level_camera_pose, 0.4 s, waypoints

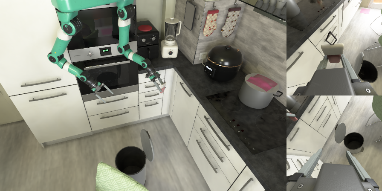R -281 1029 1113, 65 74 -14, -64 45 -62, 80. L 154 999 1179, 55 71 -44, -64 2 -77, 42. Base. Camera 2015, 0 67 74, 100 0 0
R430757528565574486436545438080 L539750545555571456436502423042 B500500500

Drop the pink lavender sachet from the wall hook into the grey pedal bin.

L509764513528573438409500458040
